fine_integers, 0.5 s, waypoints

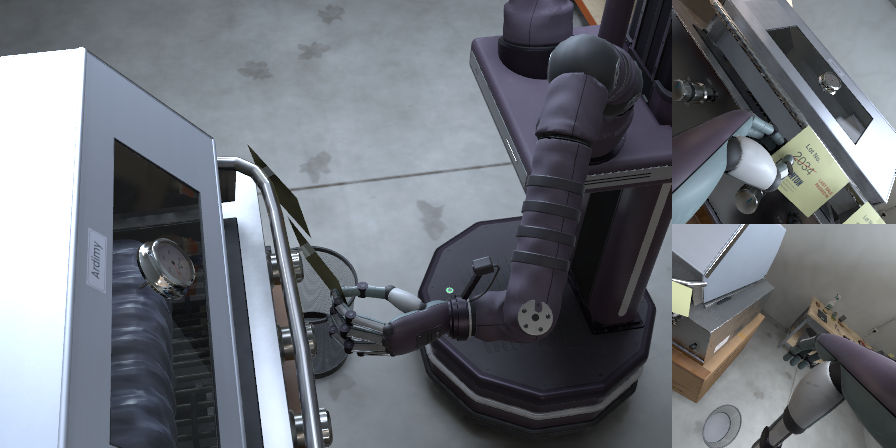R 533 -15 1274, 0 0 -100, 100 0 0, 114, tips 15 -24 137, 21 109 141, 4 109 141, -13 110 136, -28 111 118. L 591 569 1091, 71 -71 -1, -70 -71 2, 0, tips 19 -51 134, 21 -61 141, 4 -59 140, -12 -81 136, -27 -83 121. Camera 724 1385 2099, -10 -68 -73, -99 16 -1
53335,-1474,127445,-22210,-22213,42,11420,1511,-2437,13742,2105,10921,14064,394,10946,14055,-1255,10998,13595,-2808,11107,11815,59112,56928,109112,17769,-7088,17358,0,1924,-5110,13371,2132,-6108,14095,444,-5851,13974,-1244,-8055,13602,-2725,-8279,12075

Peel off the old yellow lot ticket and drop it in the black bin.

53338,-1471,127444,-22212,-22214,17,11420,1511,-2436,13742,2106,10920,14064,394,10946,14055,-1255,10998,13595,-2808,11107,11815,52936,57707,109110,17259,-7681,16801,0,1753,-5977,12552,2059,-6036,13958,265,-6848,14192,-1248,-8059,13596,-2725,-8234,12078
